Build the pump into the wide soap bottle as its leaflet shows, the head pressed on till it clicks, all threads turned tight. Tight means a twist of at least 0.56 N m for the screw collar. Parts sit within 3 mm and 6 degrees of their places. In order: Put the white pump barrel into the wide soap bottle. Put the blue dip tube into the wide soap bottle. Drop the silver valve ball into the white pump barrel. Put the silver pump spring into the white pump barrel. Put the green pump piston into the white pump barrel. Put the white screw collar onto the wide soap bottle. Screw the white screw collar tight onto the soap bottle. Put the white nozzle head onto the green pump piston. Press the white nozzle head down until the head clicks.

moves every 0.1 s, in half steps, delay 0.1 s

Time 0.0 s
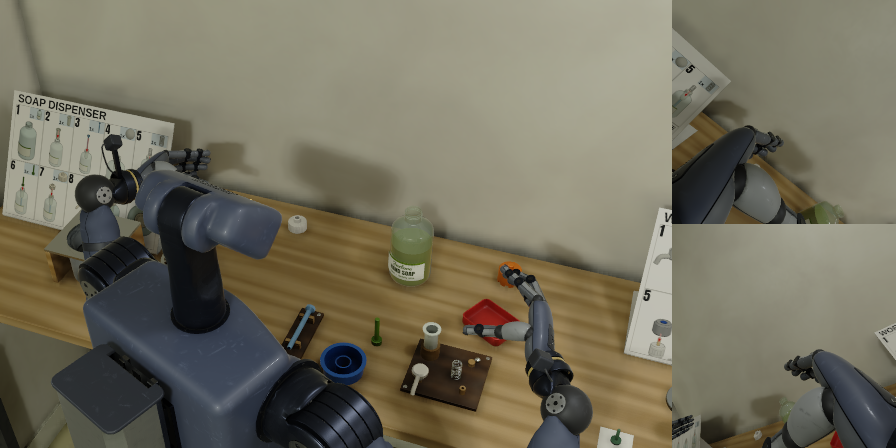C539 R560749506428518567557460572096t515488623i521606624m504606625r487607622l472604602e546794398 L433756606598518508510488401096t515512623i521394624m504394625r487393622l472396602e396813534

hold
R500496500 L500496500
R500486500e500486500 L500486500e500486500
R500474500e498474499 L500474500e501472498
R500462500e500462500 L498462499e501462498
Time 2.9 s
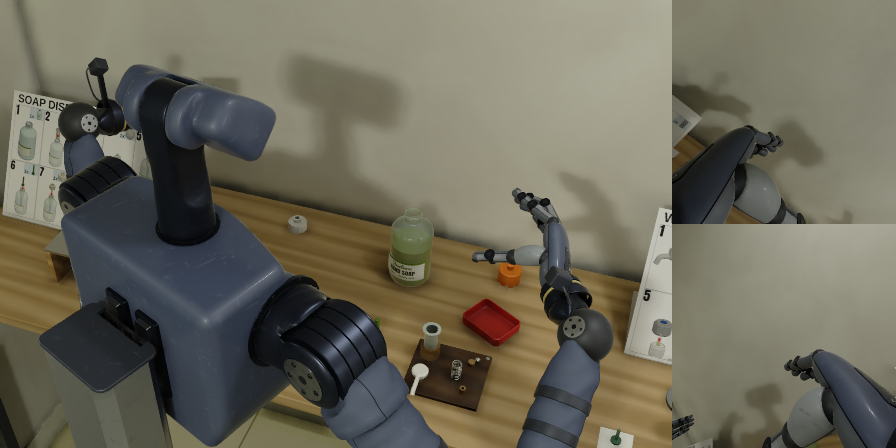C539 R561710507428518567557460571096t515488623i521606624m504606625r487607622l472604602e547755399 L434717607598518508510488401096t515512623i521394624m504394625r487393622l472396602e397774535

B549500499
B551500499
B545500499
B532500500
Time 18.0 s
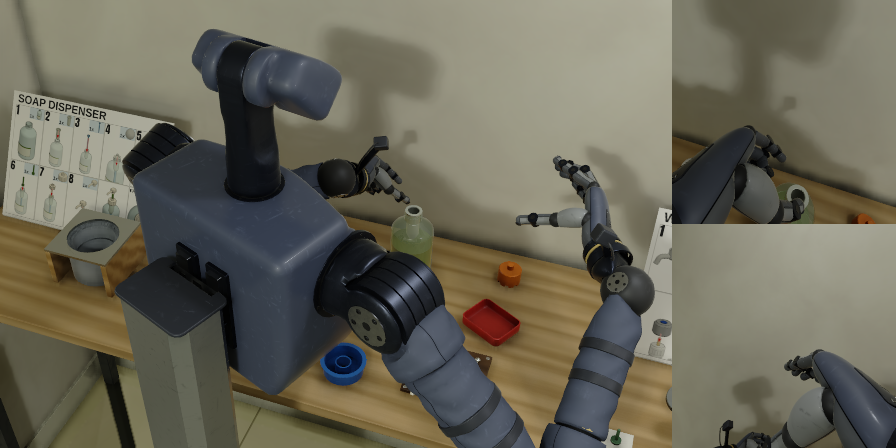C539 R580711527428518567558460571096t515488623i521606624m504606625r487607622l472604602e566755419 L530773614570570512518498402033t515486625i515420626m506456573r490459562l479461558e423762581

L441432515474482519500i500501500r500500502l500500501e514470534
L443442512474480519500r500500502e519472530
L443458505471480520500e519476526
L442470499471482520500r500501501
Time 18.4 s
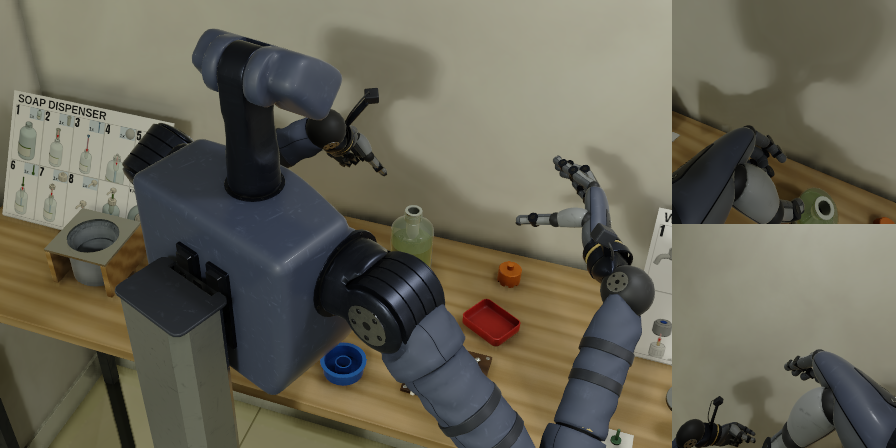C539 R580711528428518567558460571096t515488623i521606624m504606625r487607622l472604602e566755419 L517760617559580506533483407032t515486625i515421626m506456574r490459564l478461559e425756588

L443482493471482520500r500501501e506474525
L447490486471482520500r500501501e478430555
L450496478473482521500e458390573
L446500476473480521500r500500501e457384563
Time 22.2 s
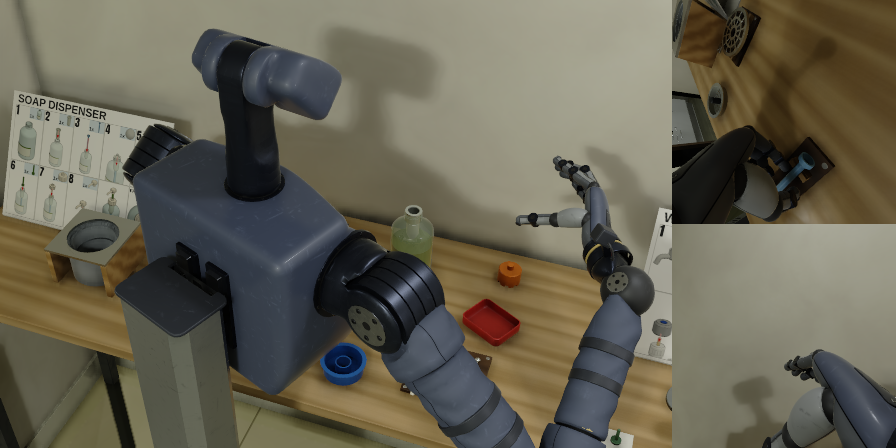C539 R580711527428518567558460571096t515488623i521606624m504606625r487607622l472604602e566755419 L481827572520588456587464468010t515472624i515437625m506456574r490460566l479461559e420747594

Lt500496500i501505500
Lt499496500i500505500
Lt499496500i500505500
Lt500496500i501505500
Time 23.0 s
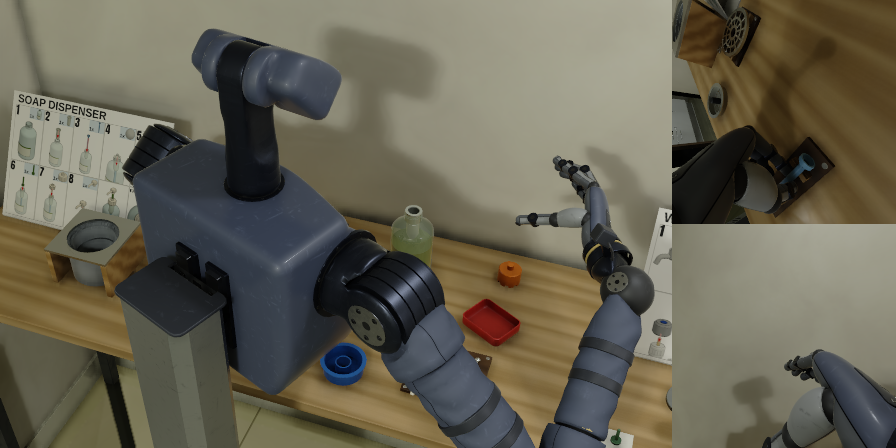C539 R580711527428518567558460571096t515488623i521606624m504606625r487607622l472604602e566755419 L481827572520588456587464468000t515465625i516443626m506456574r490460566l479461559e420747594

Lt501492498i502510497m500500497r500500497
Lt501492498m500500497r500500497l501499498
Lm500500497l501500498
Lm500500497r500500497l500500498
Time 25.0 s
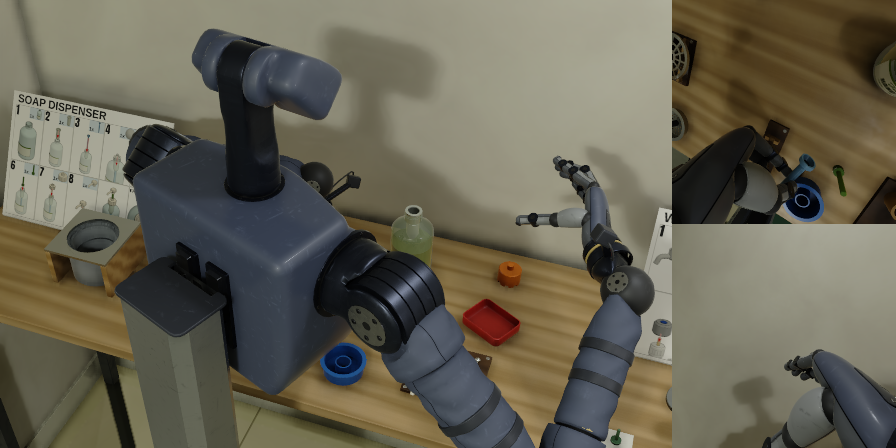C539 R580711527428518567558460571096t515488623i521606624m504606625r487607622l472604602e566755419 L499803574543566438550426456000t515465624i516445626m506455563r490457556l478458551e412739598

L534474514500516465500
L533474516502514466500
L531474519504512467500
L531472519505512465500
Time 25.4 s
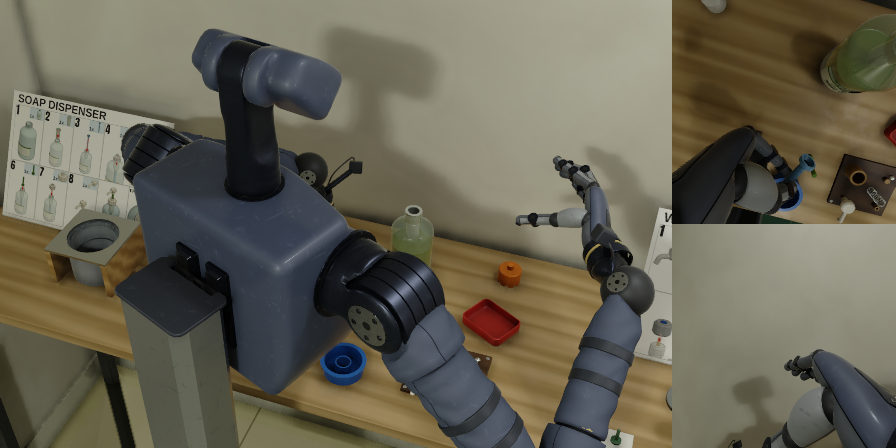C539 R580711527428518567558460572096t515488623i521606624m504606625r487607622l472604602e566755419 L507797577550553432524416451000t515465624i516445626m506455563r490457556l478458551e409737598

L530472521508512465500e487490502
L529472522509512466500
L527472524511510467500
L526472526512508465500
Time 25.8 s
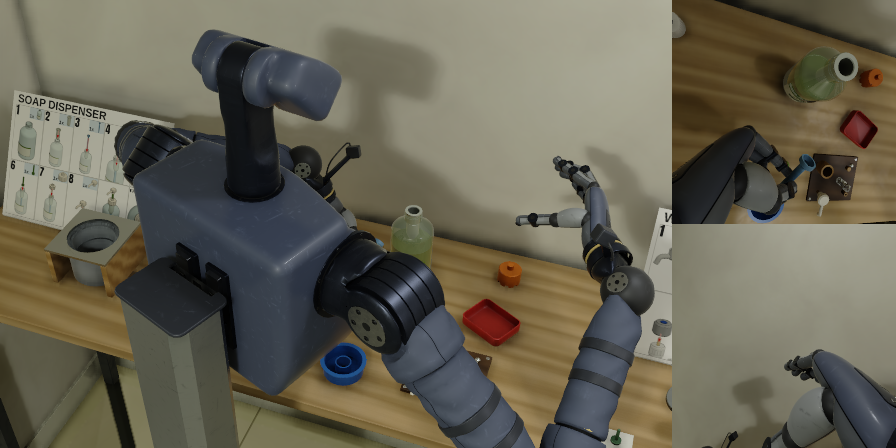C539 R580711527428518567558460571096t515488623i521606624m504606625r487607622l472604602e566755419 L513791582556544429497416446000t515465624i516445626m506455563r490457556l478458551e406736598

L524470529514506466500
L523468531517506468500
L521470531520504468500
L519470533522502469500
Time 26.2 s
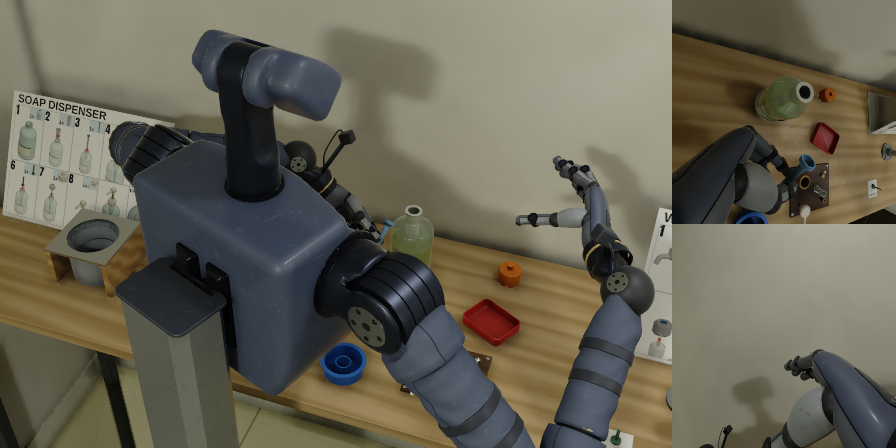C539 R580711527428518567558460571096t515488623i521606624m504606625r487607622l472604602e566755419 L519784588561537430474426438000t515465624i516445626m506455563r490457556l478458551e404735597

L518468535522500471500
L516468538524498473500
L514468542526496474500
L513466543527494475500
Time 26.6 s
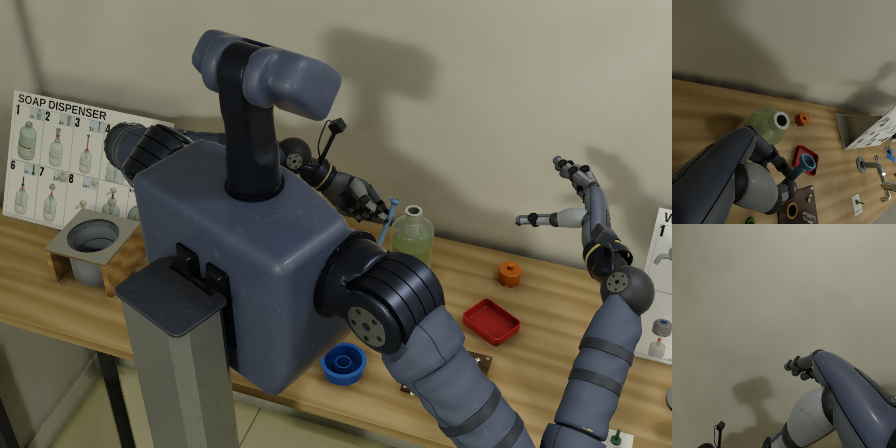C539 R580711527428518567558460571096t515488623i521606624m504606625r487607622l472604602e566755419 L524777596569534436459445427000t515465624i516445626m506455563r490457556l478458551e402736596

L510468544528492477500
L508468545529490480500
L505468545530490481500
L505468545530488481500
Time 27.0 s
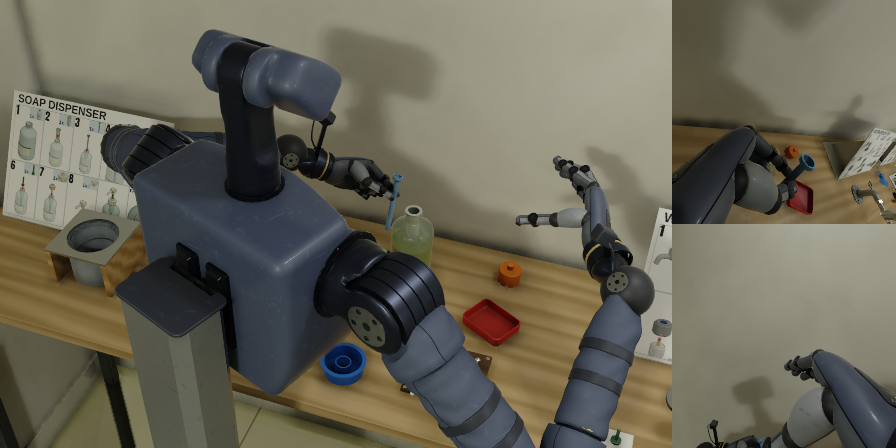C539 R580711528428518567558460572096t515488623i521606624m504606625r487607622l472604602e566755419 L526770606577534447456470416000t515465624i516445626m506455563r490457556l478458551e400736595

L506470544528488485500
L505474538525488487500
L504480528518492490500
L501490517511494493500
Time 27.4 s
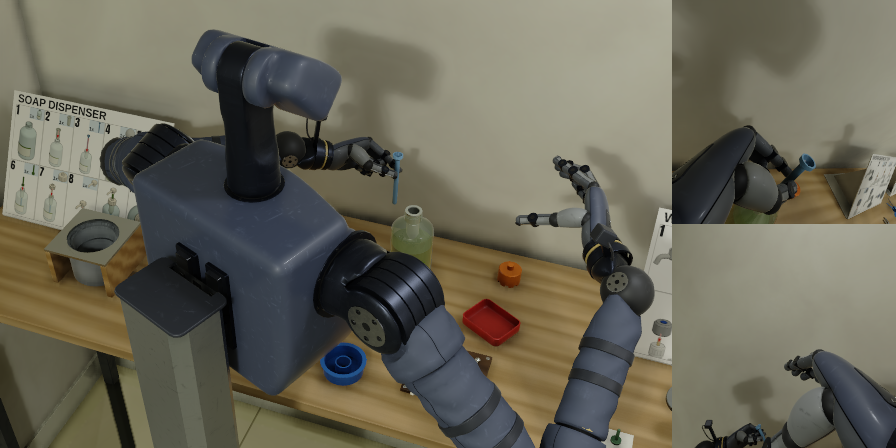C539 R580711527428518567558460572096t515488623i521606624m504606625r487607622l472604602e566755419 L528763616585535461460494408000t515465624i516445626m506455563r490457556l478458551e400742591

hold
L499500502
hold
L500500500
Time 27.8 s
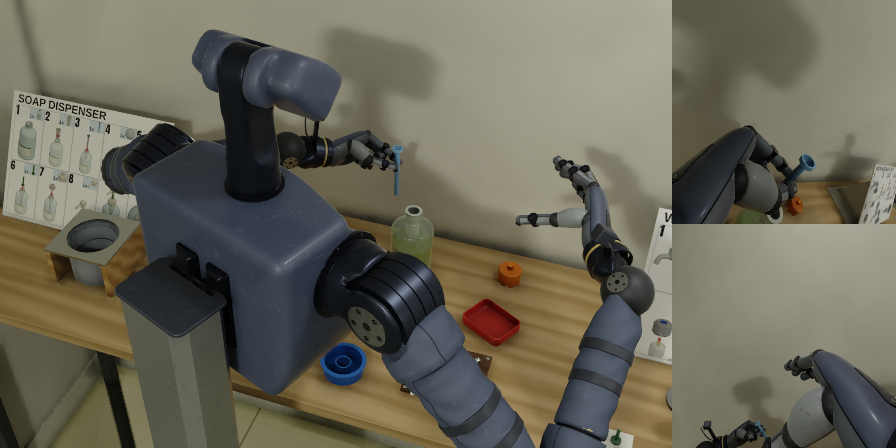C539 R580711527428518567558460571096t515488623i521606624m504606625r487607622l472604602e566755419 L528762618587534465463500407000t515465624i516445626m506455563r490457556l478458551e400744590

L503500499
L516502493
L530506486499500502500
L542512481498500503500
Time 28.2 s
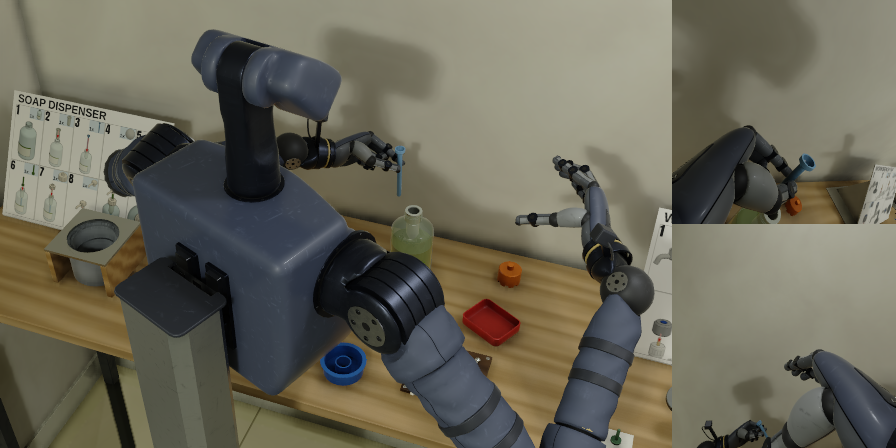C539 R579711528428518567558460571096t515488623i521606624m504606625r487607622l472604602e566755419 L530762617587534465463499407000t515465624i516445626m506455563r490457556l478458551e401745589

L545516481498500503500
L530522486
L510526495
L498526499
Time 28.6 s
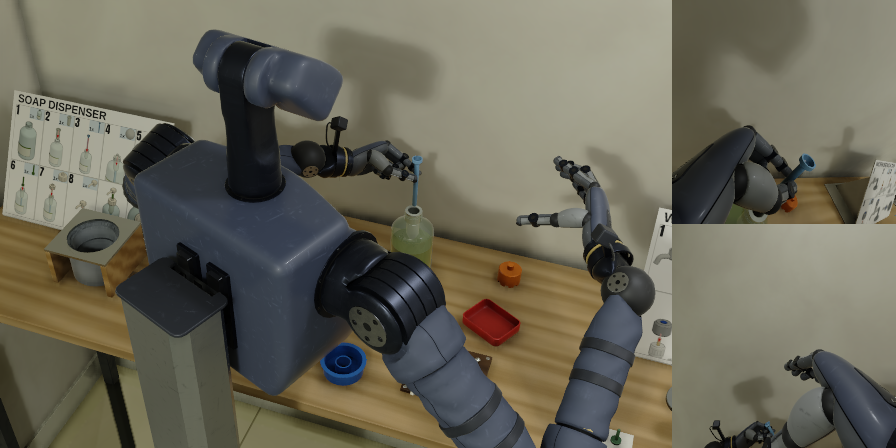C539 R580711527428518567558460571096t515488623i521606624m504606625r487607622l472604602e566755419 L538767614587535464463498407000t515465624i516445626m506455563r490457556l478458551e409752587

L497526501
L499536502
L500546500
L500554500
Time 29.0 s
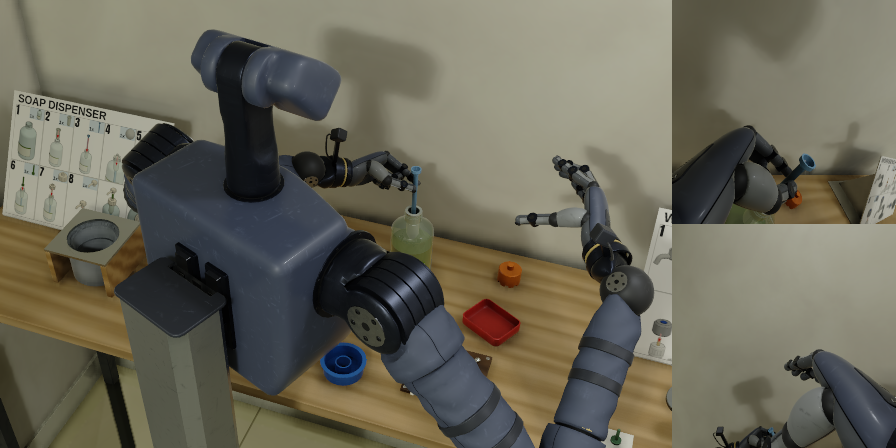C539 R579711527428518567558460572096t515488623i521606624m504606625r487607622l472604602e566755419 L537774614587535464463498407000t515465624i516445626m506455563r490457556l478458551e410754586

L500554500t502491498
L500544500
L498532499
L500518500
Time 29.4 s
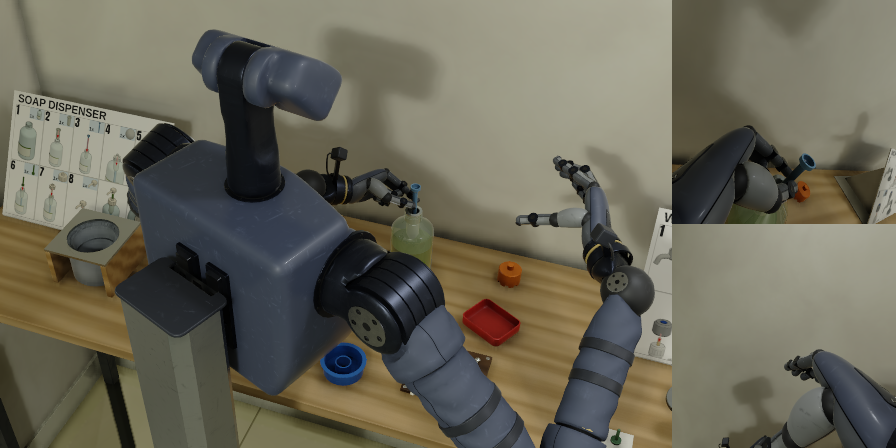C539 R580711528428518567558460571096t515488623i521606624m504606625r487607622l472604602e566755419 L537784614587535464463498407000t515465625i516445626m506455563r490457556l478458551e411756584

L500506500
hold
hold
Lt502491497
Lt501497499i500501500
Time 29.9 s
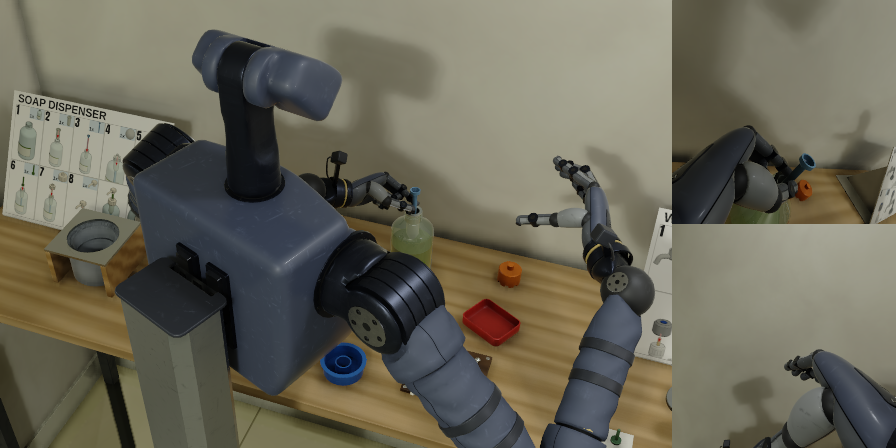C539 R580711527428518567558460571096t515488623i521606624m504606625r487607622l472604602e566755419 L537786614587535464463498407000t516465625i516445626m506455563r490457556l478458551e412756584

Lt500513502i498482502m500500502r500501501
Lt500528503i499468502m500500504r500501502l500500501
Lt499544499i498459498m500501509r500501505l501502505
Lt499534496i500469496m500501508r500502506l501502507
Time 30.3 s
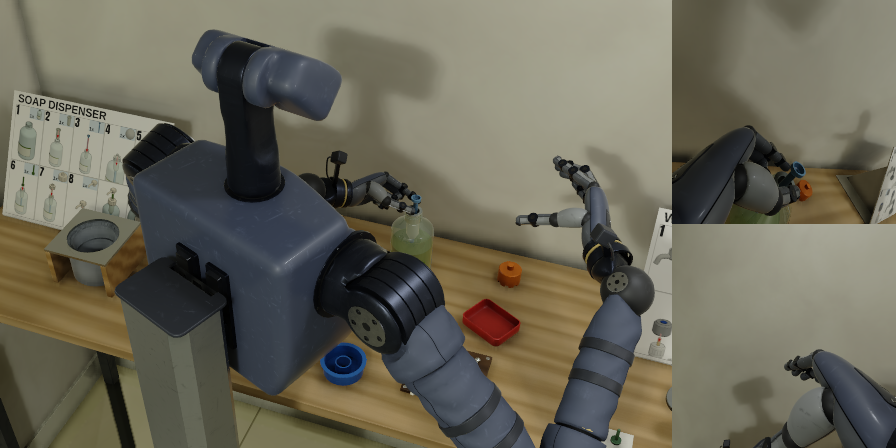C539 R580711527428518567558460571096t515488623i521606624m504606625r487607622l472604602e566755419 L537786614587535464463498407021t516477627i515427628m507455565r490458557l478458551e412756584

Lt500520496i501481496m500501506r500501504
Li501492498r500500502l500501504
Lt500503499r500500502l500500502
Lr500500502l500500501
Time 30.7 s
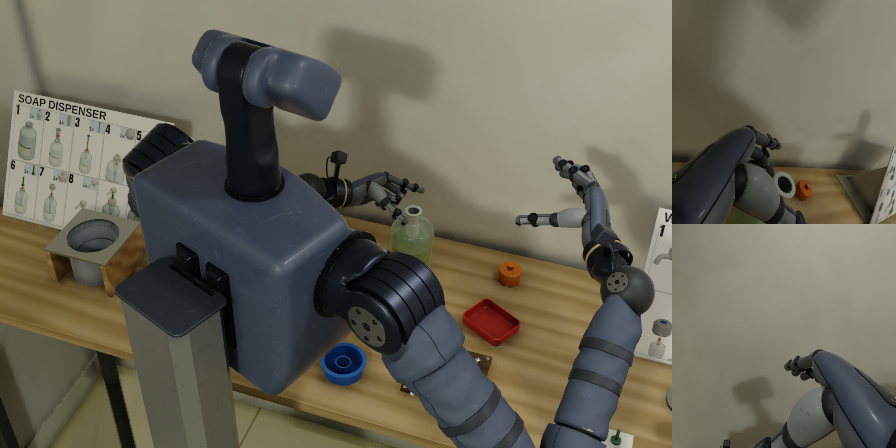C539 R580711527428518567558460571096t515488623i521606624m504606625r487607622l472604602e566755419 L537786614587535464463498407070t515511623i515396624m507457574r490459563l479461558e412756584

Lr500500502
Lr500500502
Le503510488
Le505520477
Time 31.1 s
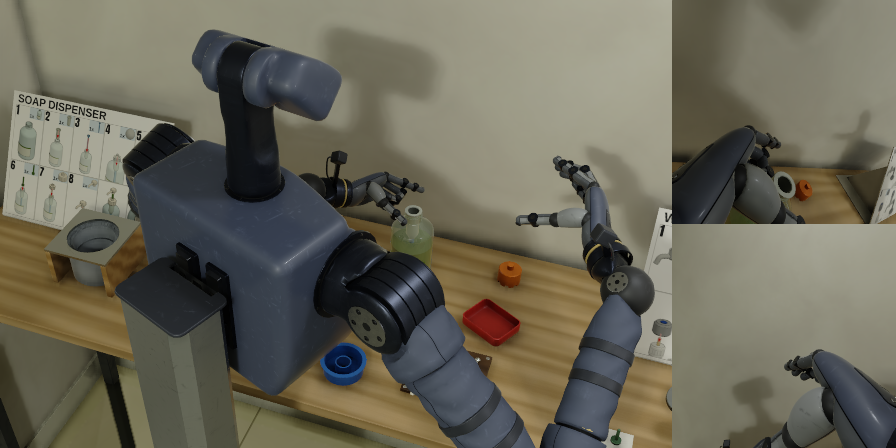C539 R580711527428518567558460571096t515488623i521606624m504606625r487607622l472604602e566755419 L537786614587535464463498407072t515512623i515394624m507457574r490459565l479461559e412756584

Le506526471
Le508530468
Le513534461
Le517538454
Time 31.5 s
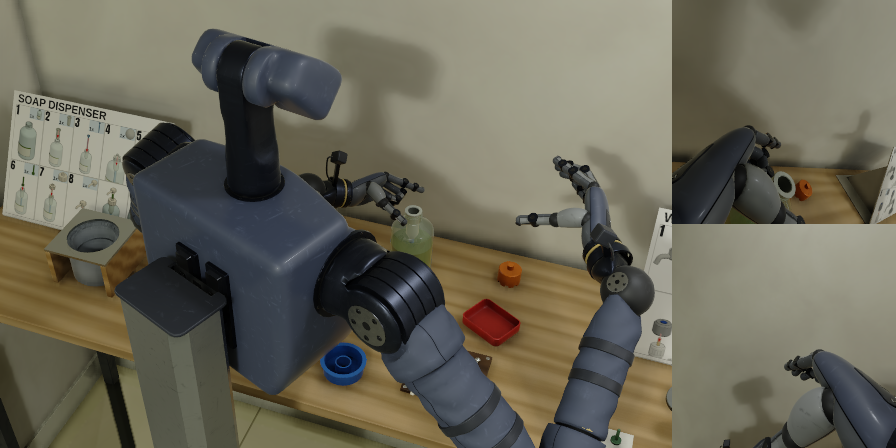C539 R580711527428518567558460572096t515488623i521606624m504606625r487607622l472604602e566755419 L537786614587535464463498407072t515512623i515394624m507457574r490459566l479461559e413762578

Le524540446
Le532542440
Le532534449
hold
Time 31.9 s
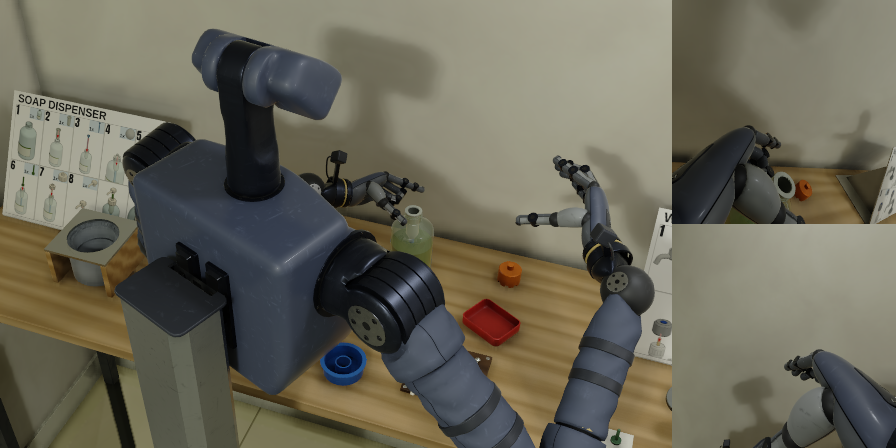C539 R580711528428518567558460572096t515488623i521606624m504606625r487607622l472604602e566755419 L537785614587535464463498407072t515512623i515394624m507457574r490459566l479461559e418770567

hold
hold
L491486504t500496501i500501500
L481472505502502501500t500485502i500509502
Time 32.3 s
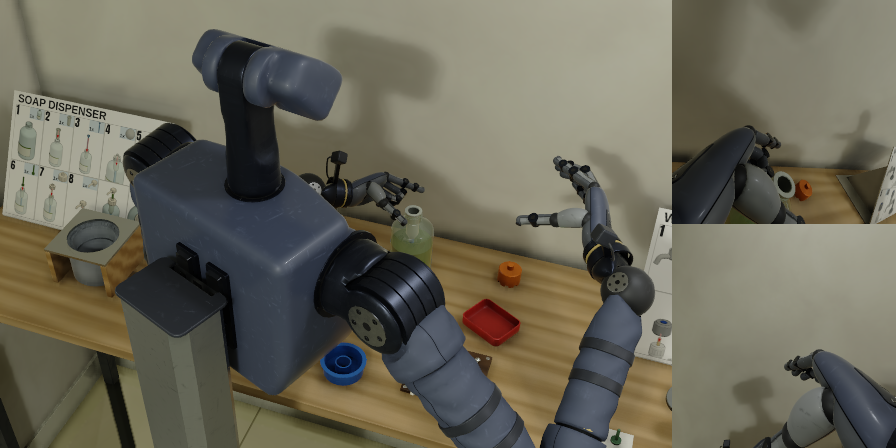C539 R580711527428518567558460571096t515488623i521606624m504606625r487607622l472604602e566755419 L537786614587535464463498407072t515512623i515394624m507457574r490459566l479461559e420772564

L473470490508510503500t500484499i500512501
L473478472516518505500t500487496i500515496
L481500455522526506500t500490490i500512492
L490518444524528508500t501489484i501513483
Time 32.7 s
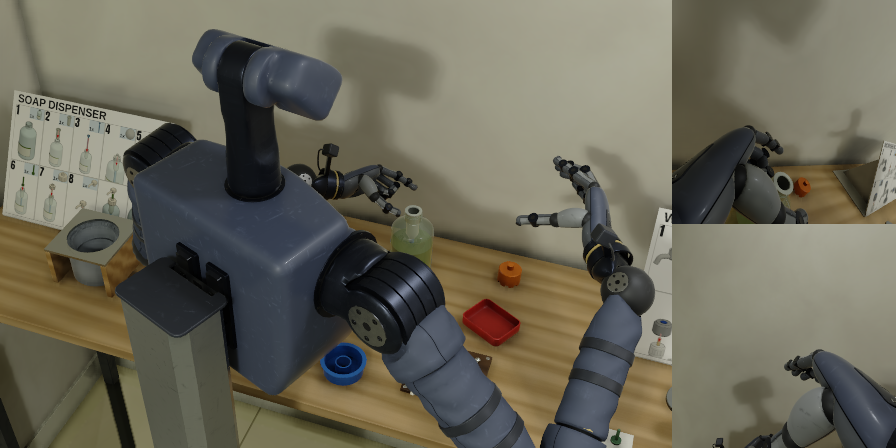C539 R580711527428518567558460572096t515488623i521606624m504606625r487607622l472604602e566755419 L532780612583539461457502410048t515495623i515409624m507457574r490459566l479461559e414769566

L496526441524530508500t501490487i501511487e482490506
L499526441524530508500t501488492i501510492e491494504
L502526443525530506500t501490497i501510498e495494509
L504526444525530506500t501490499i500505499
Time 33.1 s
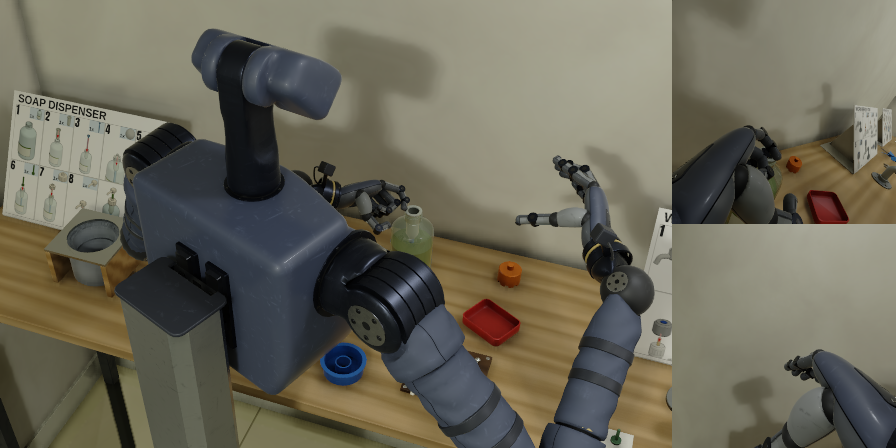C539 R580711528428518567558460571096t515488623i521606624m504606625r487607622l472604602e566755419 L530786599571552452438514423026t516482607i517425608m507457574r490459566l479461559e409767569

L508526446524528508500i500505500
L509528447525528509500t499504500i500501499
L514526447525530509500t499504500i500505499m500500498r500500498l500500498
L517526449524530508500t501500500i500503500m500500501r500501500l501500500
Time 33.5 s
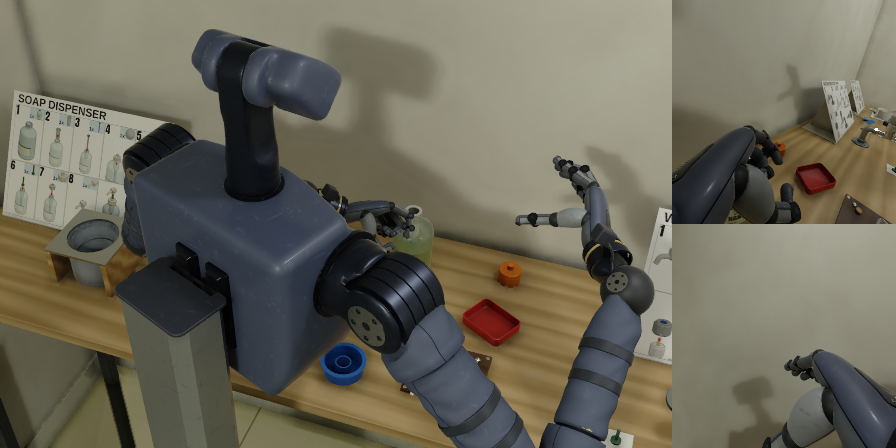C539 R580711528428518567558460571096t515488623i521606624m504606625r487607622l472604602e566755419 L531792587557565449422524442015t517474606i517432608m507457574r490459566l479461559e410766570

L521526452524528508500t501497500i500502501l500500501
L522526453524528508500t501496500r500500501
L524526454525528509500t499499499i500502499m500499500l501500500
L528526454526530507500t500498500i500500499l501500500
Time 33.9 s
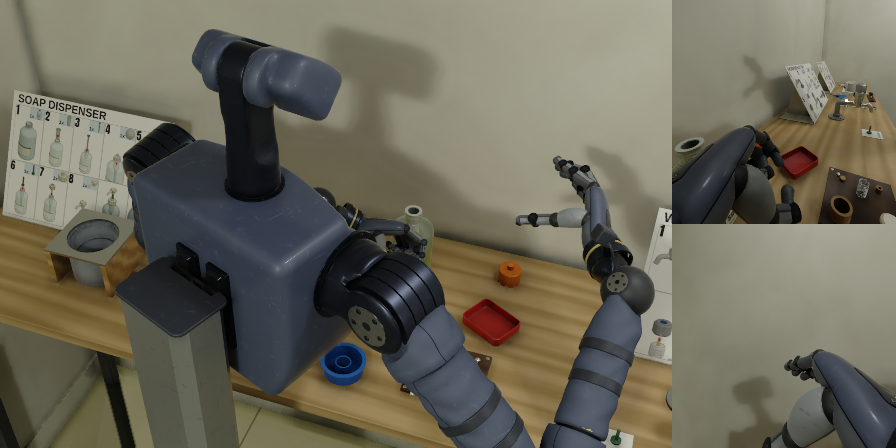C539 R580711527428518567558460571096t515488623i521606624m504606625r487607622l472604602e566755419 L535798576542577451410527465013t518474606i517434608m507457574r490460566l478461560e416766573

L532524456525530506500i500502499m500500499
L533524457524528508500t500497499i500503499m500500497r500500497l500500498
L535524458525528509500t500499500i500499501m499500500r500500501l499500500
L539526460525528509500m500500501r500500501
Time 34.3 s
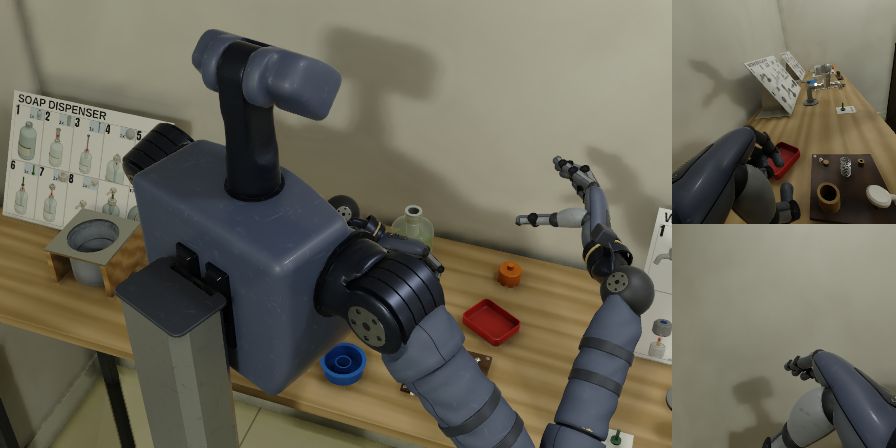C539 R580711528428518568558460571096t515488623i521606624m504606625r487607622l472604602e566755419 L541805567528587459404526491010t517471606i518436607m507456573r490460565l479461559e426767574

L543526461524528508500t500501501m500500502l500500501
L545526462524528508500
L548526464526528507500
L550528465526530507500
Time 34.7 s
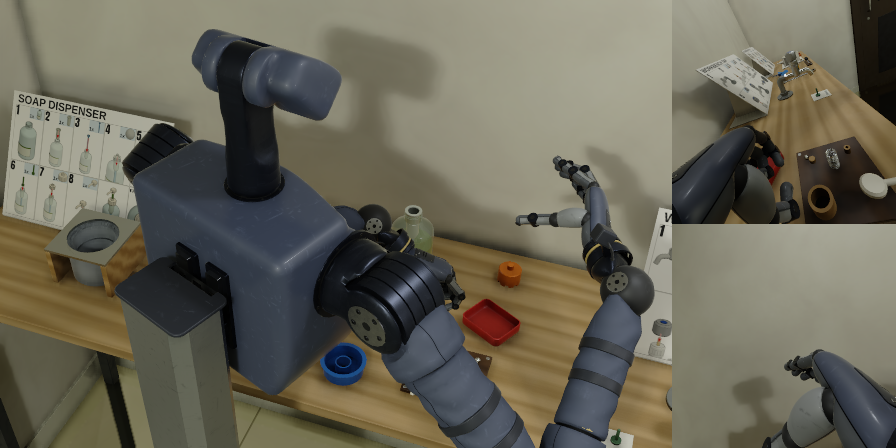C539 R580711528428518568558460571096t515488623i521606624m504606625r487607622l472604602e566755419 L550811559514595471403520516011t517471606i518434608m506456574r490460566l478461560e441767575

L553530464525530509500
L553530467524528508500
L552528469523526505500
L546526472521522504500
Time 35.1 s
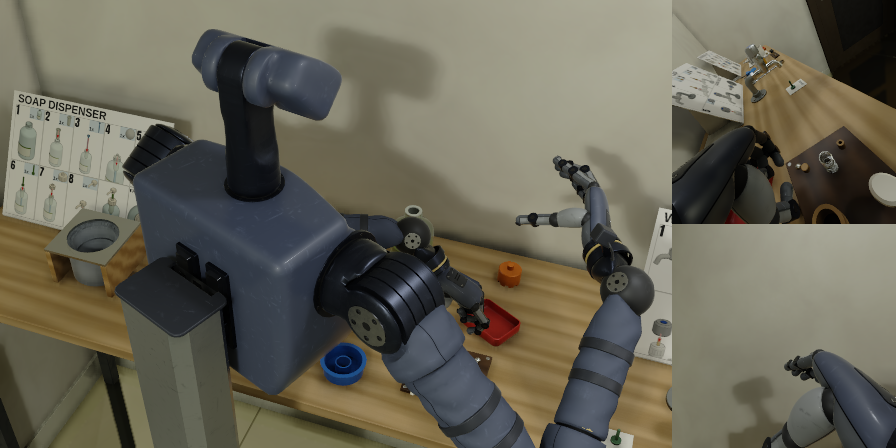C539 R580711527428518568558460571096t515488623i521606624m504606625r487607622l472604602e566755419 L561818552504599488409509540011t517471607i518434608m506456574r490460566l479461560e459764573

L531518479516516505500
L519510488510510504500
L508504495504506500500
hold
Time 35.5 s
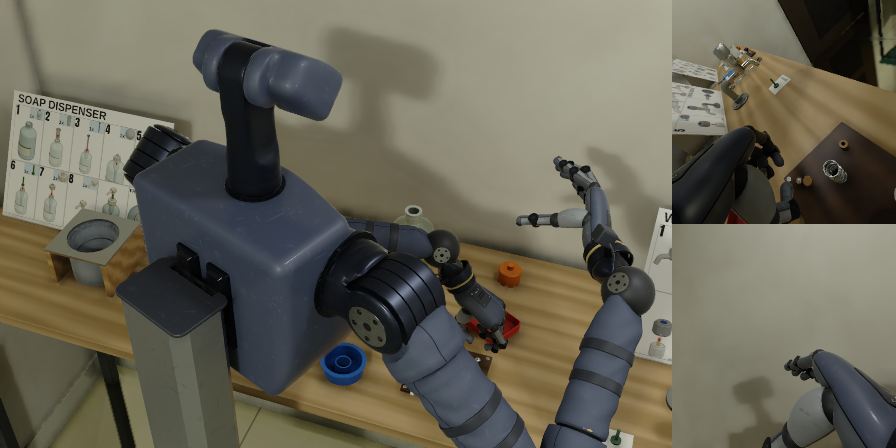C539 R580711527428518567558460571096t515488623i521606624m504606625r487607622l472604602e566755419 L568822548500600499415500552011t517471607i518434608m506456574r490460566l479461560e471760568

L499500502
hold
L500502500
L500512500500504500500
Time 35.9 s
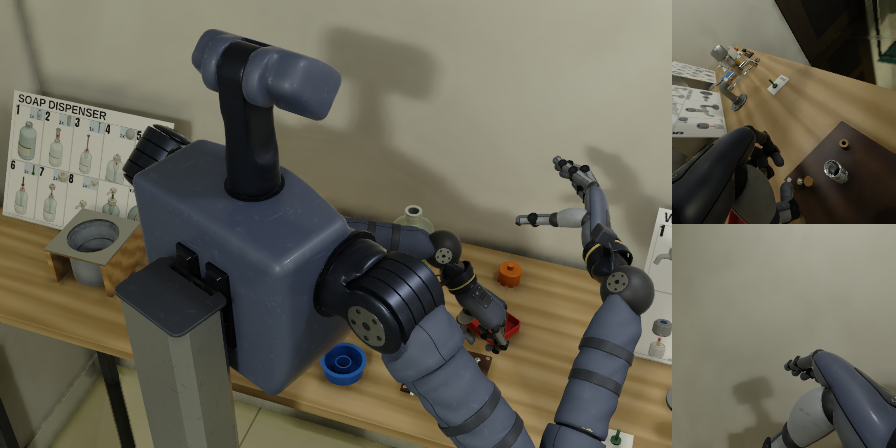C539 R580711528428518567558460572096t515488623i521606624m504606625r487607622l472604602e566755419 L568822548500600500415500553011t517471607i518434608m506456574r490460566l479461560e472760568

L500524500500510500500
L500538500500518500500
L501548498500520500500e528490485
L501542498500514500500e523488489
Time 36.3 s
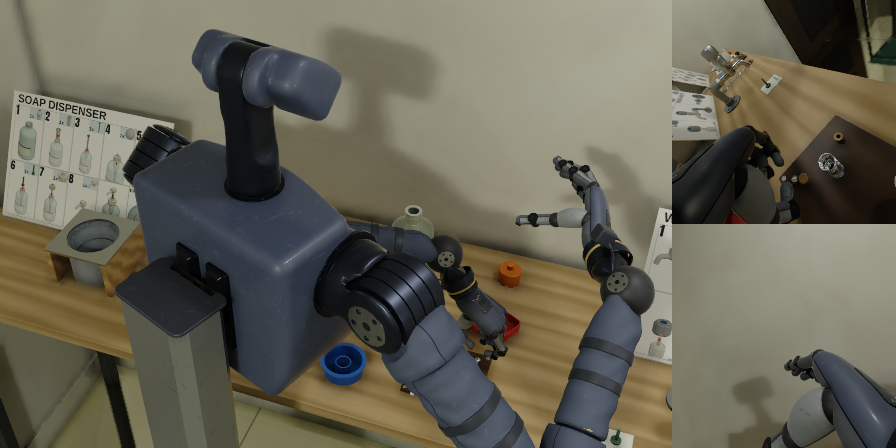C539 R580711527428518567558460571096t515488623i521606624m504606625r487607622l472604602e566755419 L568827548500600500420500559011t517471607i518434608m506456574r490460566l479461560e474760566

L500526500e513492494
L499512502e504496498
hold
hold
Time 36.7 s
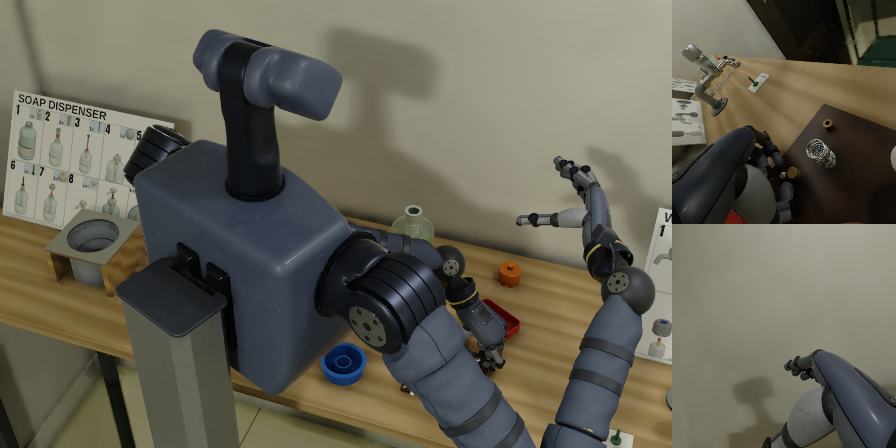C539 R580711527428518567558460571096t515488623i521606624m504606625r487607622l472604602e566755419 L569834548500600500423500564011t517471607i518434608m506456574r490460566l479461560e478758564

hold
Lt500496500i500504500
Lt500495500i500505500
hold
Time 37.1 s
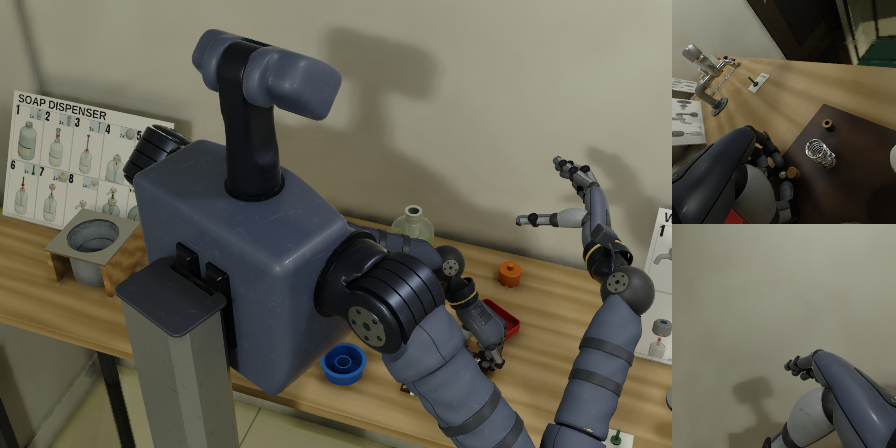C539 R580711527428518567558460571096t515488623i521606624m504606625r487607622l472604602e566755419 L568834548500600500423500564008t517469607i518436608m506456574r490460566l479461560e478758564

Li500505500
Lt500499500
Lt500499500i500505500
Lt500498500i500505501
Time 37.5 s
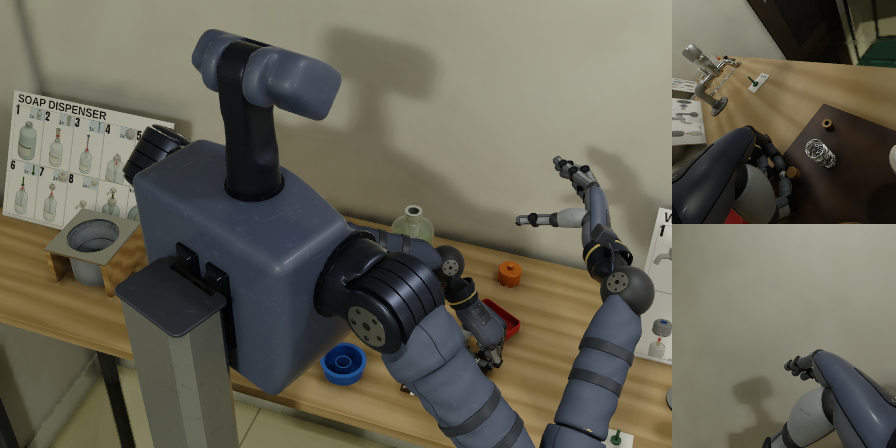C539 R580711527428518567558460571096t515488623i521606624m504606625r487607622l472604602e566755419 L568834548500600500423500564002t517466607i518441608m506456574r490460566l479461560e478758564

Li500500501
Lt500499499i500501499m500500499r500500499
Lt501497497i501502497m500500497r500500497l500500497
Lt501498498i501503498l501500497
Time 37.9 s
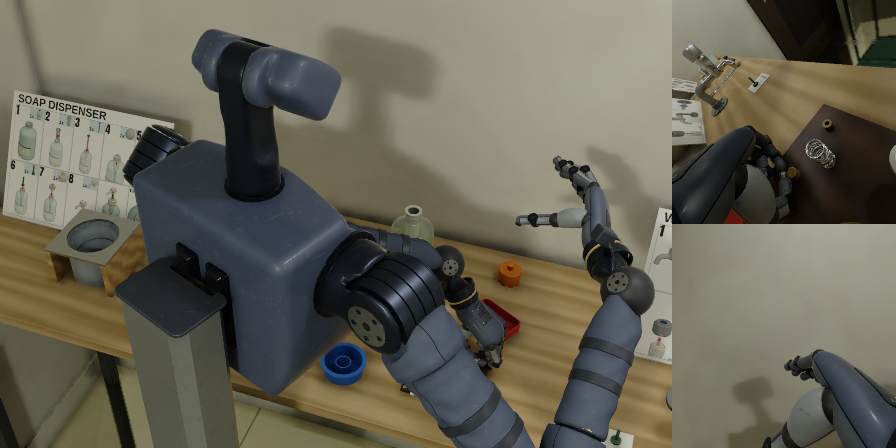C539 R580711527428518567558460571096t515488623i521606624m504606625r487607622l472604602e566755419 L568834548500600500423500564001t517466607i518443608m506456574r490460566l479461559e478758564

Lt501497499i501504499m500500497r500500497
Lt500497499m500500497r500500497l501499498
Li500503499m500500497l500500498
Lt500496499i500503499m500500497r500500497l500500498
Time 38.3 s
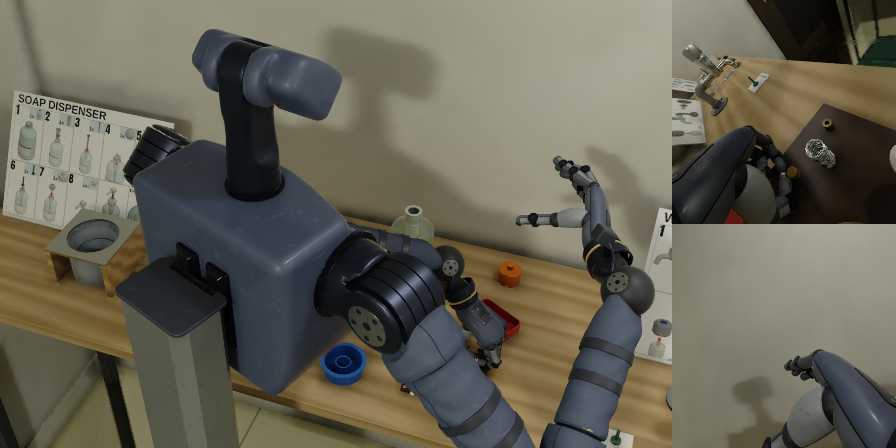C539 R580711527428518567558460571096t515488623i521606624m504606625r487607622l472604602e566755419 L568834548500600500423500564000t518465606i519444607m506456569r490460562l479460556e478758564

L500498500m500500497l500500498
L500494500
L500488500m500499498r500499498l500499498e496494514
L500484500e497490520
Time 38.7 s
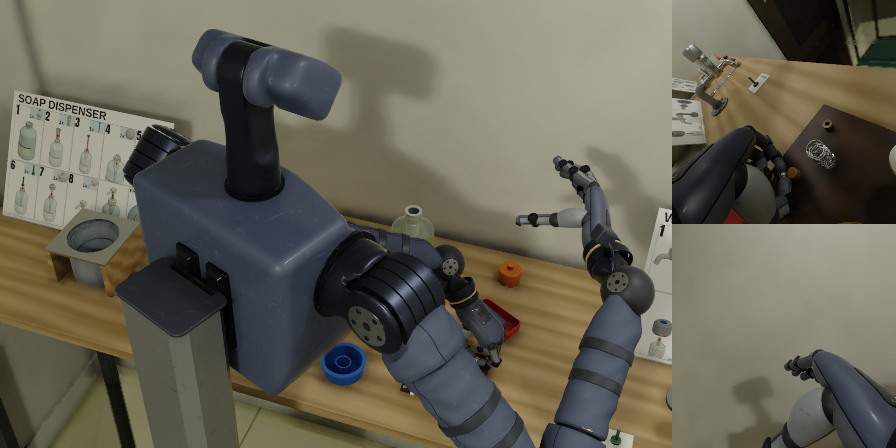C539 R580711527428518567558460571096t515488623i521606624m504606625r487607622l472604602e566755419 L568833548500600500423500564000t517465606i519444608m507456566r490460559l479460553e478758565

L500480500e497490520
L500478500i501504498m500500499r499499499e495492516
L499476502
L497462505
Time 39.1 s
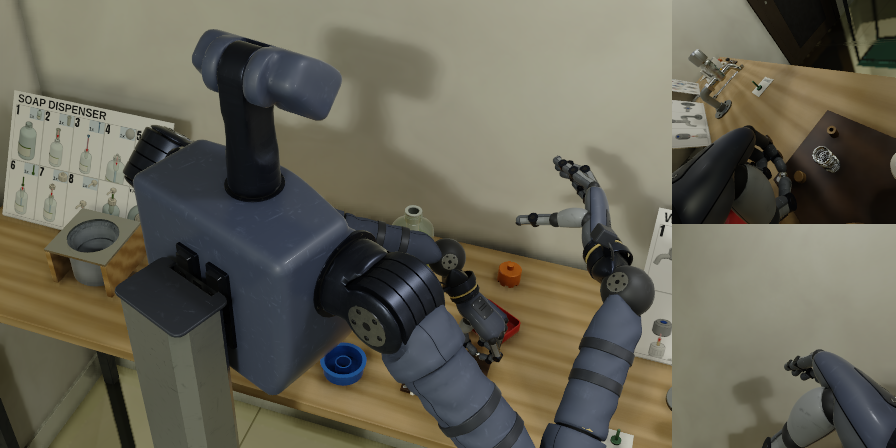C539 R580711527428518567558460571096t515488623i521606624m504606625r487607622l472604602e566755419 L568829547500600500423500564001t517465606i519444608m507455565r490459557l479459552e477756569

L493446515500498500500
L483440543500490500500
L469444570500484500500
L463446583500484500500
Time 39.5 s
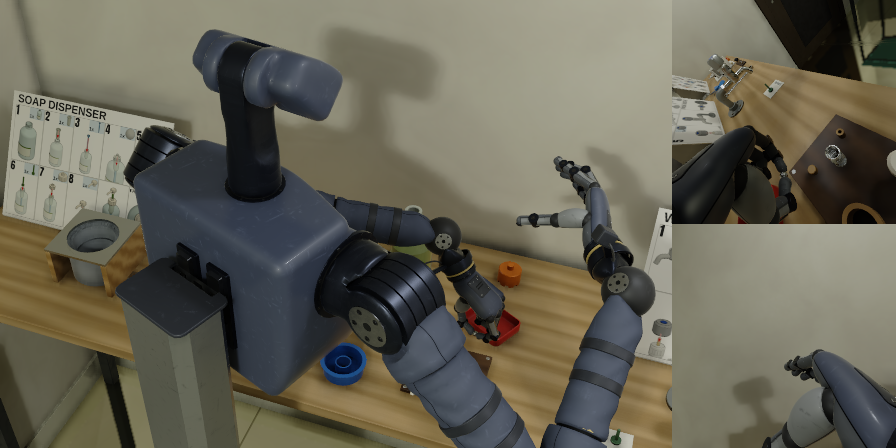C539 R580711527428517567558460571096t515488623i521606624m504606625r487607622l472604602e566755419 L566817554500600500420500560001t517465606i519444608m507455564r490458557l478459552e472754576

L462446585497484501500
L465448584497482501500
L465450584500482500500
L464448586502482501500
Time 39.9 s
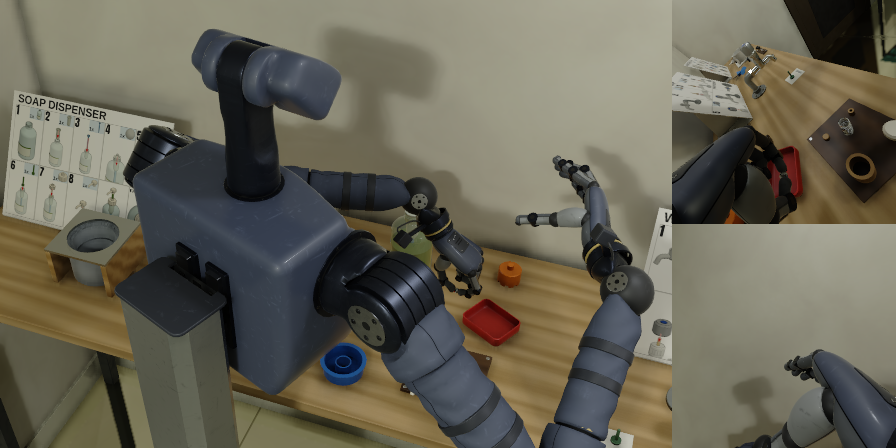C539 R580711528428518567558460572096t515488623i521606624m504606625r487607622l472604602e566755419 L558806572500600500413501549001t517465606i519444608m507455564r490458557l478459552e461751587

L462448585500482500500
L462448585500482500500
L462448585499482502500
L464446586499482502500
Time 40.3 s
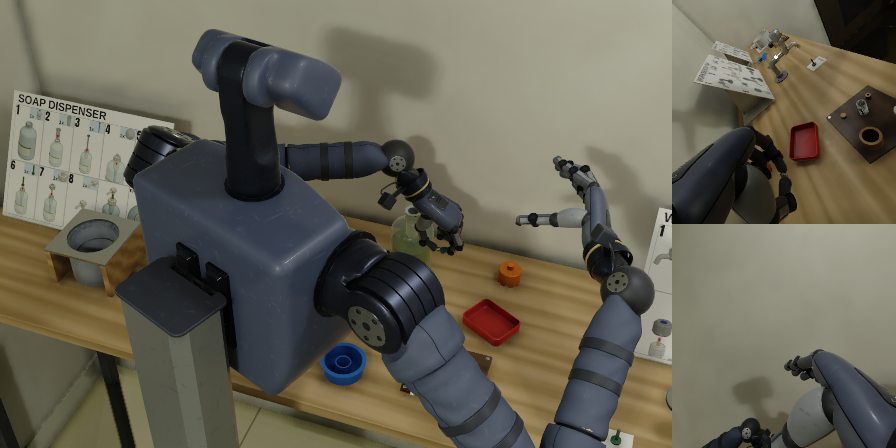C539 R580711528428518567558460571096t515488623i521606624m504606625r487607622l472604602e566755419 L549794591500600500407500537001t517465606i519444608m507455564r490458557l478459552e450746595

L465448584500482500500
L466452578500484500500
L470458568500486500500
L478470550500490500500
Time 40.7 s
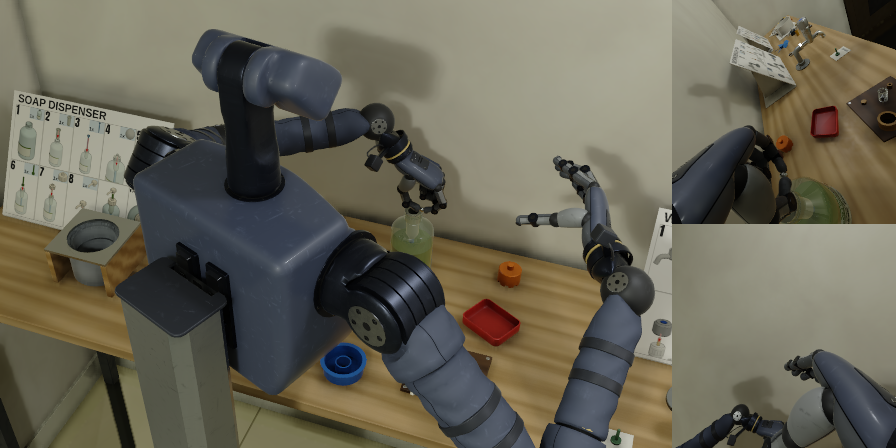C539 R580711527428518567558460571096t515488623i521606624m504606625r487607622l472604602e566755419 L542783608500600500403500525001t517465606i519444608m507455564r490458557l478459552e442740600

L488482530502494501500
L494492513
hold
hold
